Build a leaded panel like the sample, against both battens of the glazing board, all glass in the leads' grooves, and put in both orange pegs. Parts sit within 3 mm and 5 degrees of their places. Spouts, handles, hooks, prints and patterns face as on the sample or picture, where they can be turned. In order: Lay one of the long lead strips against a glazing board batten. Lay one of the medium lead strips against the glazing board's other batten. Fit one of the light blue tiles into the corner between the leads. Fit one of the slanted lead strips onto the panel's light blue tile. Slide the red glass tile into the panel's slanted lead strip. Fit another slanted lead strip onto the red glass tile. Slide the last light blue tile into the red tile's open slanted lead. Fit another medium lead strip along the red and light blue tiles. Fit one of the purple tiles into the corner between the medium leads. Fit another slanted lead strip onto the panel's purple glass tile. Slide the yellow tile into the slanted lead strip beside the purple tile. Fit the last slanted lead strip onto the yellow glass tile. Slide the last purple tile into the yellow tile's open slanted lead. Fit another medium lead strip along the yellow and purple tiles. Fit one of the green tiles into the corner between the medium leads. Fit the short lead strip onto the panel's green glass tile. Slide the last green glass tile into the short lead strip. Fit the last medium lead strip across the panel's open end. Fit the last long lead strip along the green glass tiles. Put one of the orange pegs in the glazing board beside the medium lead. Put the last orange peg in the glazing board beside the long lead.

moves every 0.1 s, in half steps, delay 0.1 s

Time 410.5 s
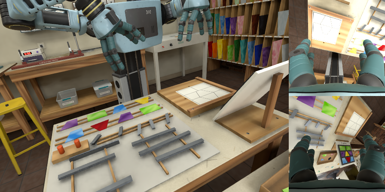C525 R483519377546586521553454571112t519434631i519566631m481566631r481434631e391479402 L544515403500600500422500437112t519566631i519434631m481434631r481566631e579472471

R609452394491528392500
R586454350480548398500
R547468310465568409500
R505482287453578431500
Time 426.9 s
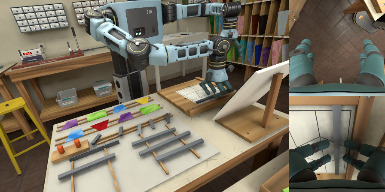C525 R566583405500600500542500409026t519479609i519521609m481521609r481479609e489526404 L606555471500600500406499535112t519566631i519434631m481434631r481566631e598494547

hold
R496500501496500497500
R496502501493500496500
R492500498487500493500
R491498496482500490500
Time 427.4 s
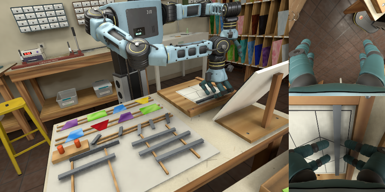C525 R566584405501600498542498409028t519478609i519522609m481522609r481478609e489526404 L606555471500600500406499535112t519566631i519434631m481434631r481566631e598494547

R489494496476500489500
R489494496472502486500
R491494494474502487500
R494496489478500489500
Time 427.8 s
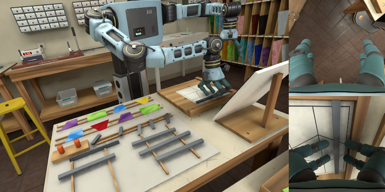C525 R565583404507599485541483410028t519478609i519522609m481522609r481478609e485528402 L606555471500600500406499535112t519566631i519434631m481434631r481566631e598494547

R500496480485500493500
R508498469
R511498466
R513498468
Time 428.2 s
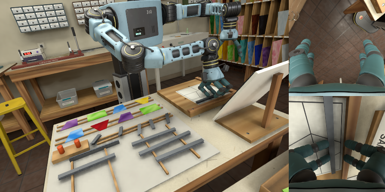C525 R565583401511597477540474412028t519478609i519522609m481522609r481478609e484528401 L606555471500600500406500535112t519566631i519434631m481434631r481566631e598494547

R510498471
R509498477
R505498485
hold
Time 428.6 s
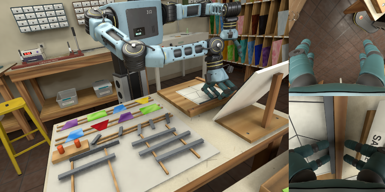C525 R567583397511597477540474412028t519478609i519522609m481522609r481478609e485527401 L606555471500600500406500535112t519566631i519434631m481434631r481566631e598494547

R495498503
R489496512t500500501
R488490518r500501501
R491480516
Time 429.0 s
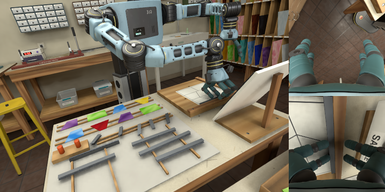C525 R567582396511597476540474412028t519478609i519522609m481522609r481478609e485527401 L606555471500600500406500535112t519566631i519434631m481434631r481566631e598494547

R494480511
hold
hold
hold
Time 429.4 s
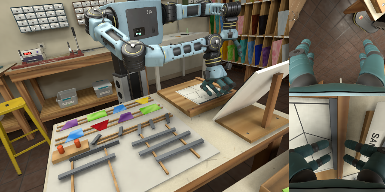C525 R566580398511597476540474412028t519478610i519522609m481522609r481478610e484527400 L606555471500600500406500535112t519566631i519434631m481434631r481566631e598494547

R496498501
hold
hold
R492486498t500503499i500497500m500497500r500503499
R483474494502500500500t500502498i500498499m500498499r500503498
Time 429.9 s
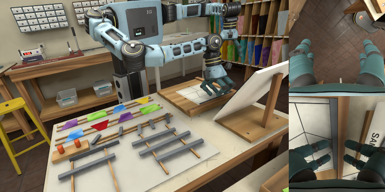C525 R566580399511597476540474412028t519478609i519522609m481522609r481478610e484527400 L606555471500600500406500535112t519566631i519434631m481434631r481566631e598494547

R455472483505502503500t500503500i500498501m500498501r500502500e468494469
R422480470507502504500t500502499i500498499m500498499r500503498e438502453
R389486455509502504500t500499501i500500501m500500501r500500501e406506440
R363490443509502504500t500500501i500499500m500499500
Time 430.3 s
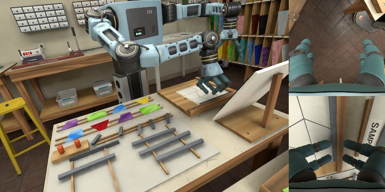C525 R559576396510597479540477411022t519481608i519519609m481519609r481481608e480527396 L606555471499600500406499535112t519566631i519434631m481434631r481566631e598494547

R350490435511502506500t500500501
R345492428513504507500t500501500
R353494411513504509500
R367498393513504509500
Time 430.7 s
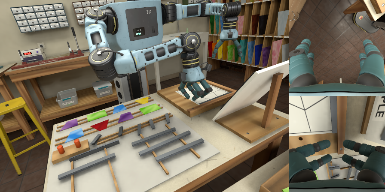C525 R536575386508599485539483410022t519481609i519519609m481519609r481481609e459528387 L606555471500600500406499535112t519566631i519434631m481434631r481566631e598494547

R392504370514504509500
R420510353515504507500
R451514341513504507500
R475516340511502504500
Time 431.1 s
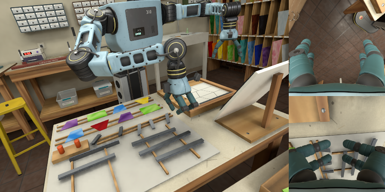C525 R520576366503600493538492408022t519481609i519519609m481519609r481481609e443525383 L606555471500600500406500535112t519566631i519434631m481434631r481566631e598494547

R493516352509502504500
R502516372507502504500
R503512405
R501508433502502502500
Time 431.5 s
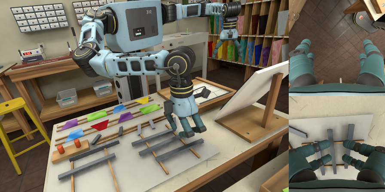C525 R518579342501600500537499407022t519481609i519519609m481519609r481481609e450522382 L606555471500600500406500535112t519566631i519434631m481434631r481566631e598494547

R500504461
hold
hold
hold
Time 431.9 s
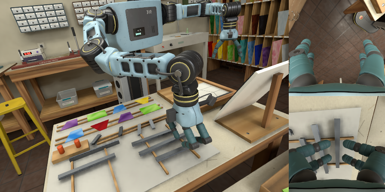C525 R519579336500600500536500407022t519481609i519519609m481519609r481481609e457519382 L606555471500600500406500535112t519566631i519434631m481434631r481566631e598494547

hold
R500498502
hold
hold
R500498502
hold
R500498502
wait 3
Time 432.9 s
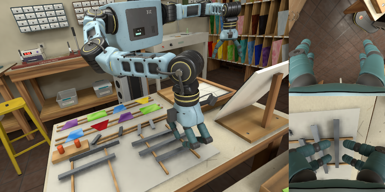C525 R519579336500600500536500407022t519481609i519519609m481519609r481481609e458519382 L606555471500600500406500535112t519566631i519434631m481434631r481566631e598494547

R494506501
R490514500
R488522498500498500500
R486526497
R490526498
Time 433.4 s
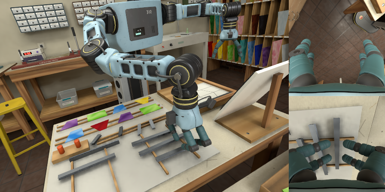C525 R518582335500600500537500407022t519481609i519519609m481519609r481481609e457520382 L606555471500600500406500535112t519566631i519434631m481434631r481566631e598494547

R492524500
R496516501
hold
hold
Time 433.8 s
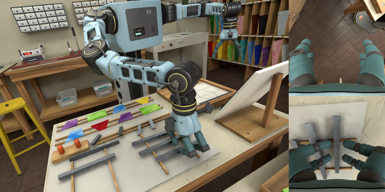C525 R517585335500600500537500407022t519481609i519519609m481519609r481481609e457521383 L606555471500600500406500535112t519566631i519434631m481434631r481566631e598494547

R498500502
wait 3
Rt500505500i500495500m500495500r500505499
hold
Rt500505500r500505500
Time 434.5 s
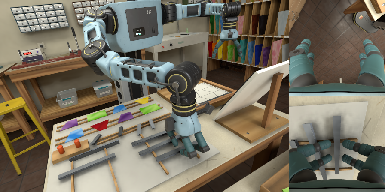C525 R517586335500600500537500407018t519483609i519517609m481517609r481482609e457521383 L606555471500600500406500535112t519566631i519434631m481434631r481566631e598494547

Rt500505500i500495500m500495500r500505500
Rt500505500i500495500m500495500r500505500
Rt500505500r500505500
Rt500505500i500495500m500495500r500505500
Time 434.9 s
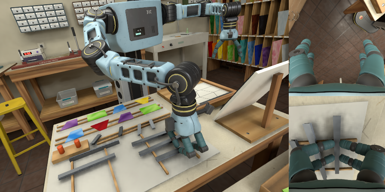C525 R517586335500600500537500407006t519489609i519511609m481511609r481488609e457521383 L606555471500600500406500535112t519566631i519434631m481434631r481566631e598494547

Rt500499500i500500501m500495500r500505500
Rt500499500i500501500m500501500r500505500
Rt500501500i500499500m500500499r500500499
Rt500504499i500496498m500497498r500502498
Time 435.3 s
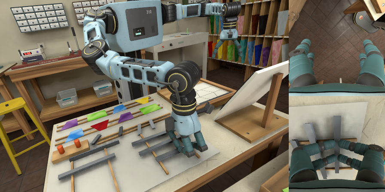C525 R517585335500600500537500407004t519490609i519510609m481509609r481493609e457521383 L606555471500600500406500535112t519566631i519434631m481434631r481566631e598494547

Rt500505498i500494497m500495497r500503497
hold
hold
R498486502e499490496
R497470505e491486492
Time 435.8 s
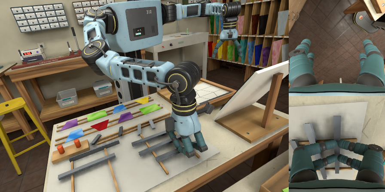C525 R517585335500600500537500407000t519493609i519509609m481509609r481492609e457521383 L606555471500600500406500535112t519566631i519434631m481434631r481566631e598494547

R497450524500492500500
R495440552500480500500
R493448595500462500500
R492462631500448500500
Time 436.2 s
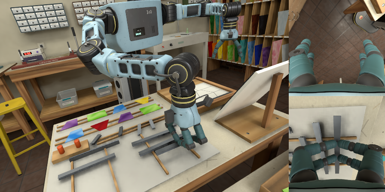C525 R517581337500600500539500408000t519493609i519509609m481509609r481492609e453519381 L606555471500600500406499535112t519566631i519434631m481434631r481566631e598494547

R495476656502438500500
R500484669502432500500
R516490671504428501500e487512505
R535496668504424501500e519512506
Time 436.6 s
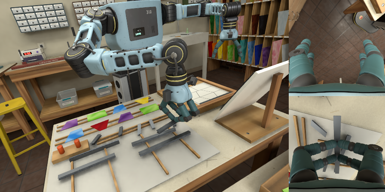C525 R517574360500600499566499425000t519493609i519509609m481509609r481492609e443522381 L606555471500600500406499535112t519566631i519434631m481434631r481566631e598494547

R559500661504424501500
R581504653502424500500
R599506643502426500500
R612510633500428500500
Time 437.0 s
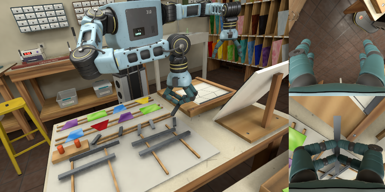C525 R525574385500600500591500458000t519493609i519509609m481509609r481492609e449524383 L606555471500600500406500535112t519566631i519434631m481434631r481566631e598494547

R617510626502430500500
R620510624500430500500
R620510620500430498500
R617510618500432498500
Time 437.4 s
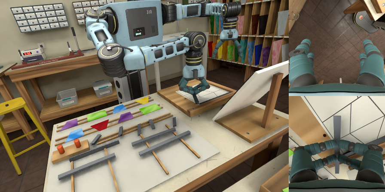C525 R541576403499600500600501491000t519493609i519509609m481509609r481492609e469526389 L606555471500600501406500535112t519566631i519434631m481434631r481566631e598494547

R605510607500440498500
R589508594500448498500
R567504571500460498500
R549502551501472496500
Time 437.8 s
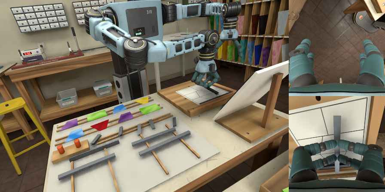C525 R560578421499600500596501526000t519493609i519509609m481509609r481492609e488524402 L606555471500600500406500535112t519566631i519434631m481434631r481566631e598494547

R527502528501484496500
R512500513
hold
hold
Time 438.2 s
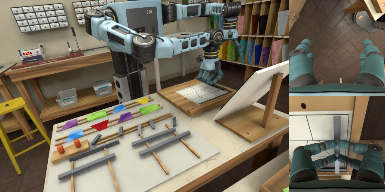C525 R568579429499600500591500541000t519493609i519509609m481509609r481492609e494522408 L606555471500600500406500535112t519566631i519434631m481434631r481566631e598494547

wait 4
R496500499
hold
hold
R496498499
hold
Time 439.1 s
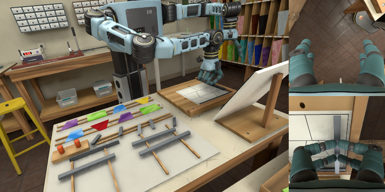C525 R568579429500600500591500542000t519493609i519509609m481509609r481492609e494522408 L606555471500600500406499535112t519566631i519434631m481434631r481566631e598494547

hold
R496508501498498500500e504494501
R496518499
R496522497
R499520496500498500500
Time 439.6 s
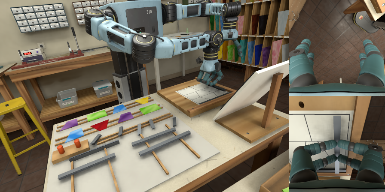C525 R568581429500600500591500542000t519493609i519509609m481509609r481492609e494522408 L606555471500600500406500535112t519566631i519434631m481434631r481566631e598494547

R499518494
R499514494
hold
R498504500
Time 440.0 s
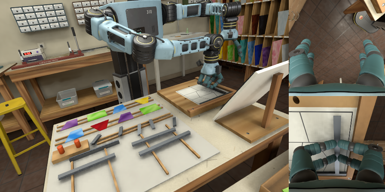C525 R568583428500600500590500543000t519493609i519509609m481509609r481492609e494523408 L606555471500600500406499535112t519566631i519434631m481434631r481566631e598494547

hold
hold
R498498500
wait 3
Rt500502498i500496497m500497498r500503498
